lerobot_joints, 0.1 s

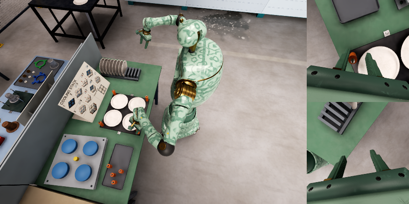R joints 67 71 -56 112 112 -101 18, 473 -356 220, 24 12 -96, 76 -64 11, 63. L joints 28 75 -47 127 75 -102 140, 362 405 75, 19 29 -94, 83 -55 0, 42. Torso joints 337. Base. Camera 132 708 1127, 12 -47 -87, -98 -21 -2
{"right_j1.pos": 67.3, "right_j2.pos": 71.2, "right_j3.pos": -55.5, "right_j4.pos": 111.8, "right_j5.pos": 111.9, "right_j6.pos": -101.1, "right_j7.pos": 18.2, "right_grip.pos": 57, "left_j1.pos": 27.6, "left_j2.pos": 75.3, "left_j3.pos": -47.0, "left_j4.pos": 127.4, "left_j5.pos": 75.2, "left_j6.pos": -102.0, "left_j7.pos": 139.6, "left_grip.pos": 38, "t1.pos": 337.3, "forward.pos": 0.0, "left.pos": 0.0, "turn_left.pos": 0.0}

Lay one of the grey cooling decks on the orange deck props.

{"right_j1.pos": 67.3, "right_j2.pos": 71.2, "right_j3.pos": -55.5, "right_j4.pos": 111.8, "right_j5.pos": 111.9, "right_j6.pos": -101.2, "right_j7.pos": 18.2, "right_grip.pos": 57, "left_j1.pos": 30.2, "left_j2.pos": 75.8, "left_j3.pos": -44.6, "left_j4.pos": 122.1, "left_j5.pos": 76.7, "left_j6.pos": -97.0, "left_j7.pos": 123.7, "left_grip.pos": 38, "t1.pos": 337.2, "forward.pos": 0.0, "left.pos": 0.0, "turn_left.pos": 0.0}
